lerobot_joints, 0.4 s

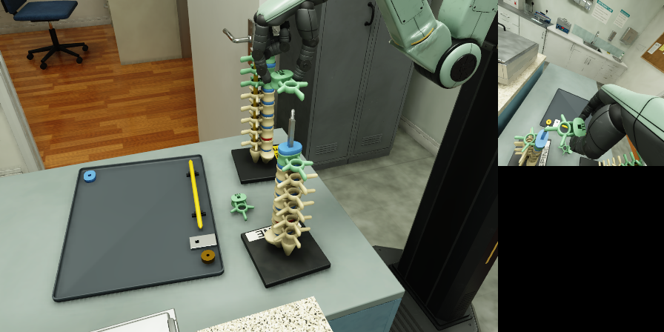R joints 1 1 141 -5 -105 18, 497 6 392, 4 13 -99, 95 -32 -1, 20, tips 19 29 148, 20 82 150, 9 54 76, -14 52 67. Torso joints 840. Base. Camera 766 610 686, -26 -75 -60, -95 32 0
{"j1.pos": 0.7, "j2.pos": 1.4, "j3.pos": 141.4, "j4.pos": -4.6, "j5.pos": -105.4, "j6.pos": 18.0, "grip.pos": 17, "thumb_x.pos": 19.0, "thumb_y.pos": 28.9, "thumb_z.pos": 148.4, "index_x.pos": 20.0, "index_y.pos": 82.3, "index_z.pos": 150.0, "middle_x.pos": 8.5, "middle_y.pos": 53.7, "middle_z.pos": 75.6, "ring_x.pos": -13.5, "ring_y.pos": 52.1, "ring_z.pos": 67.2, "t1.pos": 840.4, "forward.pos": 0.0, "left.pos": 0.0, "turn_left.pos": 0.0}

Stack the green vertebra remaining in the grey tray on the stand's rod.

{"j1.pos": -4.8, "j2.pos": 3.0, "j3.pos": 138.7, "j4.pos": -10.6, "j5.pos": -105.2, "j6.pos": 23.8, "grip.pos": 4, "thumb_x.pos": 21.0, "thumb_y.pos": 44.0, "thumb_z.pos": 145.3, "index_x.pos": 22.0, "index_y.pos": 67.7, "index_z.pos": 146.7, "middle_x.pos": 8.5, "middle_y.pos": 54.0, "middle_z.pos": 76.2, "ring_x.pos": -13.5, "ring_y.pos": 52.1, "ring_z.pos": 67.3, "t1.pos": 840.4, "forward.pos": 0.0, "left.pos": 0.0, "turn_left.pos": 0.0}
